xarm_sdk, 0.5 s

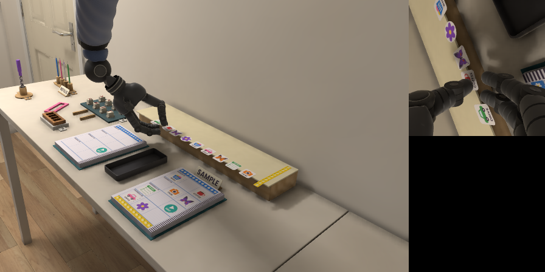R 882 -70 17, 65 -20 -73, -65 34 -68, 11, tips 0 -17 177, 15 16 178, -15 16 178. Camera 380 -1062 530, 51 74 -44, 84 -55 5
arm.set_servo_cartesian([881.7, -70.2, 16.9, -137.1, 5.1, -112.6])
arm.set_gripper_position(60)
arm.move_thumb(0.0, -17.2, 176.7)
arm.move_index(15.2, 15.7, 178.4)
arm.move_middle(-15.2, 16.3, 178.0)

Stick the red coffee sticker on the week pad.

arm.set_servo_cartesian([885.8, -73.2, 16.5, -137.2, 5.1, -113.6])
arm.set_gripper_position(59)
arm.move_thumb(0.0, -17.8, 176.7)
arm.move_index(15.2, 15.8, 178.4)
arm.move_middle(-15.2, 16.7, 177.7)
